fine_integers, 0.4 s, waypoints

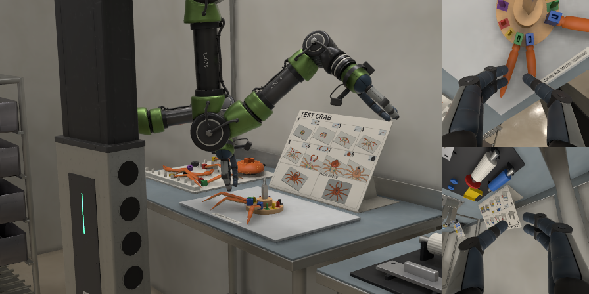R 315 -604 1228, 46 -54 -71, 71 70 -6, 25, tips 0 -21 145, 12 20 147, -12 21 147. L 313 -58 966, 12 -6 -99, -84 -55 -6, 23, tips 0 21 145, 12 -20 147, -12 -20 147. Base. Camera -1042 -1391 1436, 69 70 -18, 71 -71 -2
31465,-60420,122844,9051,22265,-4566,2480,0,-2125,14546,1151,2042,14669,-1152,2087,14687,31270,-5792,96577,-27533,14971,-2077,2338,0,2067,14520,1151,-2002,14680,-1151,-1959,14666,0,0,0

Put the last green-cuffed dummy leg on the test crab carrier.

31465,-60390,122860,9048,22261,-4585,2482,0,-2098,14483,1151,2088,14669,-1151,2096,14682,35326,93,96787,-21806,20290,-8176,2343,0,1994,14513,1152,-1971,14673,-1151,-1883,14656,4,-40,-5
